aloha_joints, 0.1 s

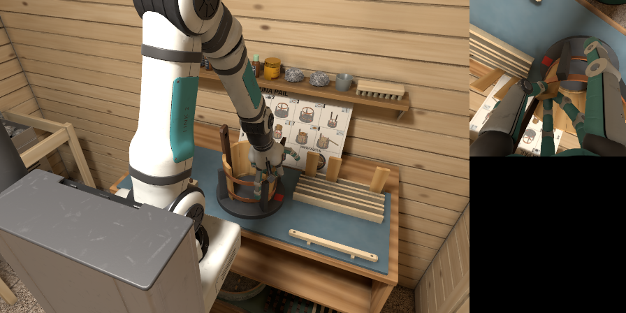R joints 10 9 139 -12 10 -61, 485 -83 178, 36 -10 -93, 45 89 8, 13, tips 0 -14 147, 90 -30 145, 7 13 146, -9 13 146, -89 -29 145. Torso joints 687. Base. Camera -260 -273 819, 73 31 -61, 38 -92 -1
[0.175, 0.162, 2.433, -0.206, 0.170, -1.071, 0.08, 0.000, -0.014, 0.147, 0.090, -0.030, 0.145, 0.007, 0.013, 0.146, -0.009, 0.013, 0.146, -0.089, -0.029, 0.145, 0.687, 0.000, 0.000, 0.000]

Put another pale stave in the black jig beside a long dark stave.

[0.182, 0.113, 2.431, -0.148, 0.218, -1.136, 0.18, 0.000, -0.024, 0.146, 0.101, -0.033, 0.138, 0.014, 0.020, 0.146, -0.015, 0.021, 0.146, -0.100, -0.033, 0.139, 0.687, 0.000, 0.000, 0.000]
